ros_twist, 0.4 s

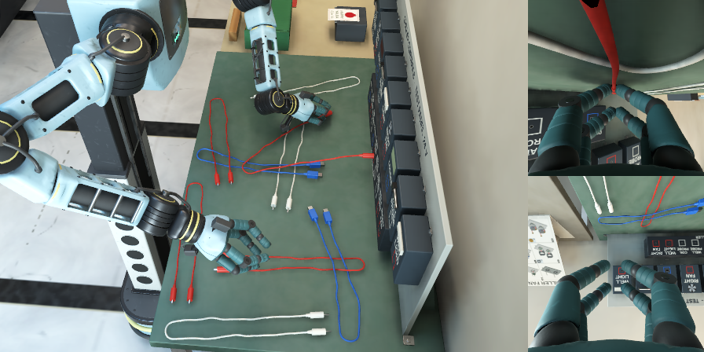R 331 -420 226, 85 0 -53, 0 100 1, 14, tips 19 -15 131, 19 15 131, -19 15 131, -19 -15 131. L 464 226 29, 70 48 -53, -57 82 0, 2, tips 18 6 131, 19 -12 131, -19 -6 130, -19 6 130. Base. Camera 395 -964 1112, -6 64 -76, 100 9 0

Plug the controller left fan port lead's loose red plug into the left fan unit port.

right_twist: {linear: {x: 0.001, y: 0.000, z: 0.000}, angular: {x: 0.00, y: 0.00, z: 0.00}}
right_gripper: {position: 0.014}
right_thumb: {thumb_x: 0.000, thumb_y: 0.000, thumb_z: 0.000}
right_index: {index_x: 0.000, index_y: 0.000, index_z: 0.000}
right_middle: {middle_x: 0.000, middle_y: 0.000, middle_z: 0.000}
right_ring: {ring_x: 0.000, ring_y: 0.000, ring_z: 0.000}
left_twist: {linear: {x: -0.017, y: 0.000, z: 0.136}, angular: {x: -0.01, y: 0.01, z: -0.35}}
left_gripper: {position: 0.000}
left_thumb: {thumb_x: 0.000, thumb_y: 0.005, thumb_z: 0.005}
left_index: {index_x: 0.000, index_y: -0.010, index_z: 0.005}
left_middle: {middle_x: 0.000, middle_y: -0.008, middle_z: 0.005}
left_ring: {ring_x: 0.000, ring_y: 0.008, ring_z: 0.005}
cmd_vel: {linear: {x: 0.000, y: 0.000}, angular: {z: 0.000}}
